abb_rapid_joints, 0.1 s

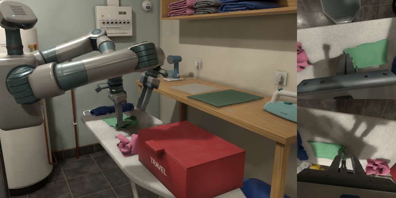R joints 104 22 -106 83 -57 89 57, 592 -91 984, -33 5 -94, -2 -100 -5, 39. L joints 111 -1 -111 108 -81 72 -76, 479 -81 922, 12 11 -99, -1 99 11, 2. Torso joints 664. Base. Camera 38 -1261 1369, 44 86 -25, 89 -46 -2
T_ROB_R: MoveAbsJ [104.4,22.0,-106.0,83.0,-57.4,89.4,57.2], vmax, fine, tool0;
T_ROB_R: g_MoveTo 39.0;
T_ROB_L: MoveAbsJ [110.6,-1.4,-111.1,107.5,-81.0,72.0,-75.8], vmax, fine, tool0;
T_ROB_L: g_MoveTo 2.4;
Set_torso [663.7];
Set_base [0.0,0.0,0.0];

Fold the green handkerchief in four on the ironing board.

T_ROB_R: MoveAbsJ [104.5,24.0,-106.6,85.1,-58.5,88.3,57.0], vmax, fine, tool0;
T_ROB_L: MoveAbsJ [109.8,-3.4,-112.1,106.1,-81.3,71.3,-75.2], vmax, fine, tool0;
T_ROB_L: g_MoveTo 1.4;
Set_base [0.0,0.1,0.0];
